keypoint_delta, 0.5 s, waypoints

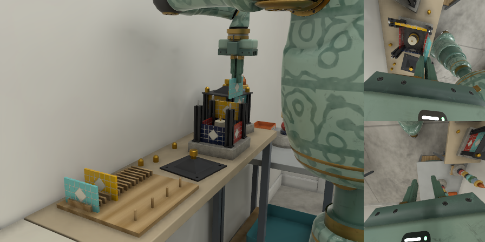R 500 7 1185, -1 100 1, -94 -1 34, 34. L 170 136 1058, 0 100 -1, 85 -1 -53, 5. Base. Camera 379, 0 25 97, 100 0 0

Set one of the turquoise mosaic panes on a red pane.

R500500500 L505506505497500503505500497 B500500500
